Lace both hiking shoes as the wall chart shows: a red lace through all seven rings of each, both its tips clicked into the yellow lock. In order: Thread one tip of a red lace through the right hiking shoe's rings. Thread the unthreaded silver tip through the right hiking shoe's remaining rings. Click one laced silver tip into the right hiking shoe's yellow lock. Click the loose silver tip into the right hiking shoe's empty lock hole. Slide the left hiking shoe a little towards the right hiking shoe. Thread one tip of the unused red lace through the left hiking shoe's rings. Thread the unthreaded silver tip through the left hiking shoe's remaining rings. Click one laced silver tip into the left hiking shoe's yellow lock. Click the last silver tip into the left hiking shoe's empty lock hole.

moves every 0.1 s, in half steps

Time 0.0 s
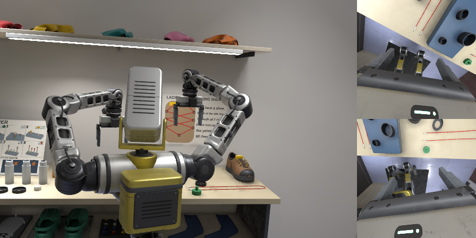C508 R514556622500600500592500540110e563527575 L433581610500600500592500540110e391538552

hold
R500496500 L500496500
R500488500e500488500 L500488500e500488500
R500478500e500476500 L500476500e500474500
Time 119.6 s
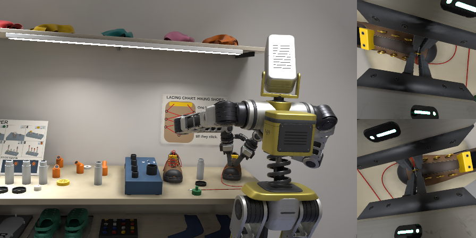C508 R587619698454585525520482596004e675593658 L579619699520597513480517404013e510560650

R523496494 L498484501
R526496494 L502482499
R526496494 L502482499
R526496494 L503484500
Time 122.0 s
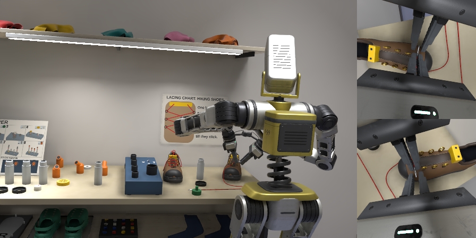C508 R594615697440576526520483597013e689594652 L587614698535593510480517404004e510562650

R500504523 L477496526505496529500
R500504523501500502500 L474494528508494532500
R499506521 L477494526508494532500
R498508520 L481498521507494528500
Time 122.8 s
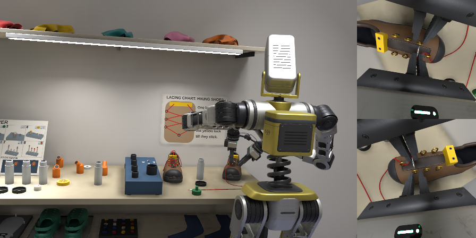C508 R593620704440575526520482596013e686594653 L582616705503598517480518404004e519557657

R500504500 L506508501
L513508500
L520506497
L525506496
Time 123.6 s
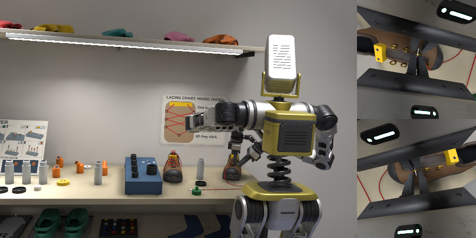C508 R593620704440575526520482596013e686594653 L587618705503598517480518404004e523559658

R500500500500500500487
hold
R500500500
hold
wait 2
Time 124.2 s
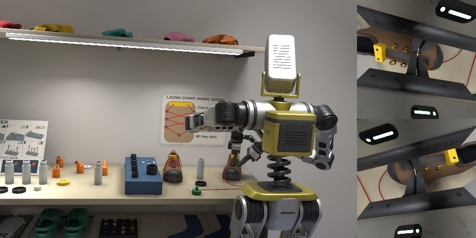C508 R593620704440575526520482596004e686594653 L587618704503598517480518404004e523559658

L500500500498500501510
L500500500498500501509
hold
hold
R504502499 L500496500
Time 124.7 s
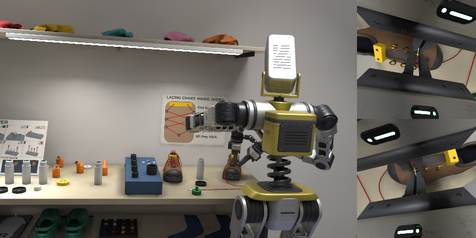C508 R593620704440575526520482596004e686594653 L587618704503599517480517403013e523559659

R516506498 L498490501e497488502
R523508497 L498484501
R523508497 L500482500
R523508497 L502482499
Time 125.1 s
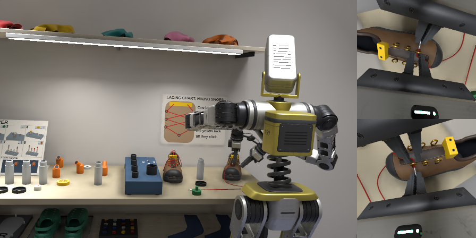C508 R597622703440575526520482596004e690593651 L587615705503599517480517403013e523556659

R525508496 L504482499
R520500497498502494500 L509488498499502493500
R509482495495504481500 L519496498497504480500
R502470496493504469500 L523502494493506469500
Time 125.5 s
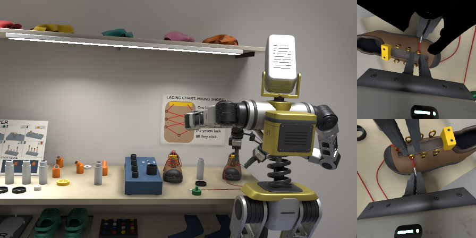C508 R601621702445579526520483596004e692592652 L589613704510598516480517404013e522556658

R500466497492504468500 L525504496492506468500
R503470498494506474500 L525504496494504474500
R503482498496504483500 L523508497498502484500
R502492499 L517508496499502493500
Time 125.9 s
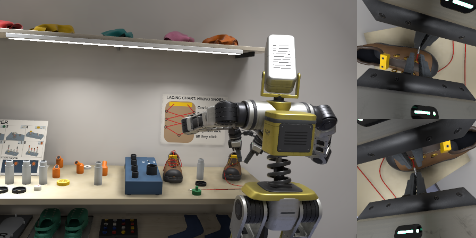C508 R601615702463590524520482596004e685588661 L594614703529595511480517404013e519561656

hold
R500500500500500500500
L500500500500500500487
R498500501
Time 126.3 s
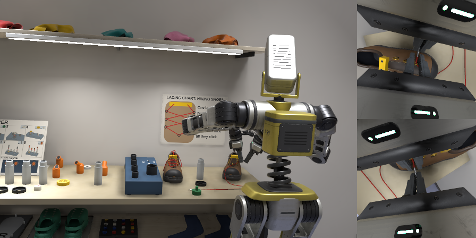C508 R602615702463590524520482596004e684588661 L595614703530595511480518404004e520562656

hold
hold
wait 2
R499500498500500500510
R499500498500500500509
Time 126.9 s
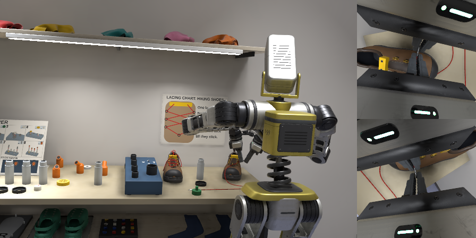C508 R601615702463590524520483596014e684588661 L595614703530595511480518404004e520562656

hold
R501500502
R492492506498502491500 L485492507497500493500
R476476514495504478500 L458482518494504479500
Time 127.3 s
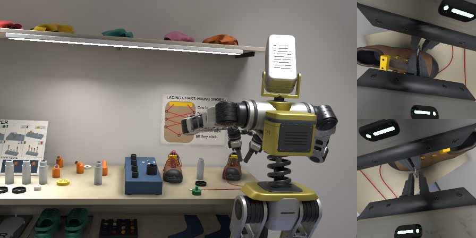C508 R600613703468592523520483596013e682587663 L593613704534593509480517404004e518562655

R461472521493504472500 L439484526493506469500
R457484524493504469500 L437496530493504469500
R460496527495506471500 L444510532495504471500
R460506527494506474500 L448522534494506474500
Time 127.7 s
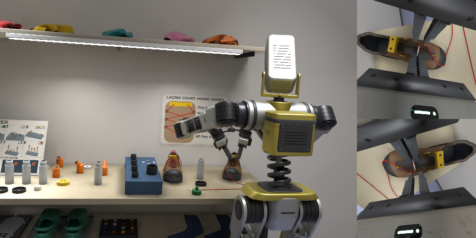C508 R591610708490598520520483596013e663580673 L580613711555583504480517404004e510565649

R462514526496504475500 L452528530494504477500
R466518522497502480500 L465528523497504480500
R476522514497502487500 L478526515499504486500
R486526508 L495524507
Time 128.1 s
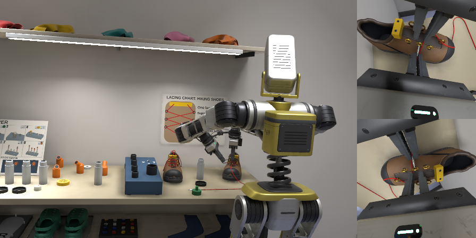C508 R584615712504599517520483597013e648574675 L573619715566575500480518404004e512569648

R494522502 L506518501
R498510501500500500500
L506500498
L512496496
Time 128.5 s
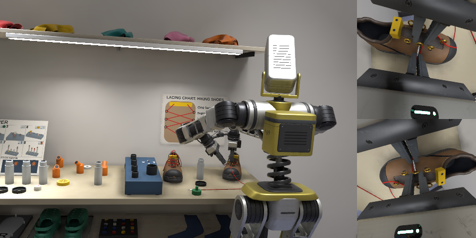C508 R584617712504599517520483597013e646575674 L574621715566575500480518404004e514571648

L519492495
L521492494
L516494495e499492506
Le497492502
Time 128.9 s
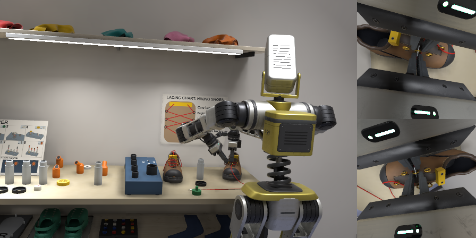C508 R584617712504599517520483597013e647575674 L578619714566576500480518404004e514570648

L503498500
hold
R500500500500500500487
hold
hold
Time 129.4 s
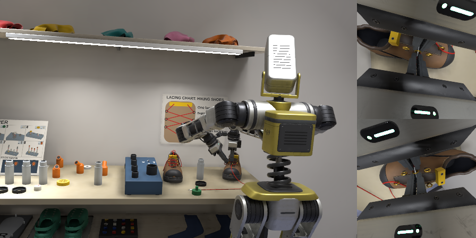C508 R584617712504599517520483596004e647575674 L578619714566576500480517404004e513569648

hold
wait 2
L502500499500500500510
L502500499500500500509
L500500500
